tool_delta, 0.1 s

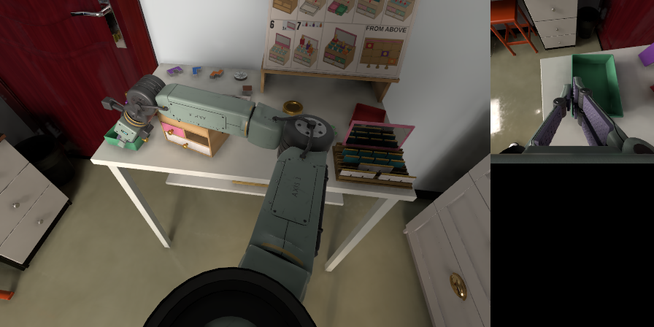R -364 512 509, -59 79 18, 30 0 96, 2. Base. Camera 543, 0 77 64, 100 0 0

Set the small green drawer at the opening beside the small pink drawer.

R504498492499500502498 B500500500
